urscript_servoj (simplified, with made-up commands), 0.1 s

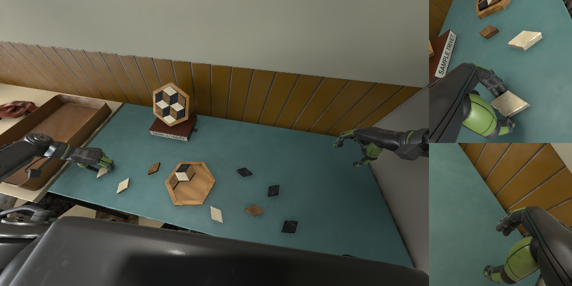R joints 105 97 -106 117 88 -54 1, 396 -401 216, -1 0 -100, 94 35 -1, 61, tips 15 9 124, 24 84 126, 7 85 125, -10 40 66, -21 39 59. L joints 10 77 -33 59 128 -75 -113, 313 554 20, -1 0 -100, -28 96 0, 45, tips 15 -17 124, 24 -76 126, 7 -77 126, -10 -40 66, -21 -39 60. Torso joints 465. Base. Head 7 54. Camera 93 10 624, 58 7 -81, 12 -99 0
right: servoj([1.8379, 1.6879, -1.8503, 2.0488, 1.5288, -0.9392, 0.0140])
right: rq_move(94)
right: set_thumb([0.015, 0.009, 0.124])
right: set_index([0.024, 0.084, 0.126])
right: set_middle([0.007, 0.085, 0.125])
right: set_ring([-0.010, 0.040, 0.066])
right: set_little([-0.021, 0.039, 0.059])
left: servoj([0.1750, 1.3422, -0.5788, 1.0346, 2.2303, -1.3077, -1.9750])
left: rq_move(136)
left: set_thumb([0.015, -0.017, 0.124])
left: set_index([0.024, -0.076, 0.126])
left: set_middle([0.007, -0.077, 0.126])
left: set_ring([-0.010, -0.040, 0.066])
left: set_little([-0.021, -0.039, 0.060])
set_torso([0.465])
set_base([0.000, 0.000, 0.0000])
set_head([0.1252, 0.9485])

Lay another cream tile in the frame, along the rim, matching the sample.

right: set_thumb([0.015, 0.009, 0.125])
right: set_index([0.024, 0.085, 0.126])
right: set_middle([0.007, 0.085, 0.126])
left: servoj([0.1775, 1.3317, -0.5800, 1.0230, 2.2240, -1.3083, -1.9823])
left: rq_move(153)
left: set_thumb([0.015, -0.023, 0.124])
left: set_index([0.024, -0.070, 0.126])
left: set_middle([0.007, -0.071, 0.126])
left: set_little([-0.021, -0.039, 0.059])
set_head([0.1252, 0.9503])
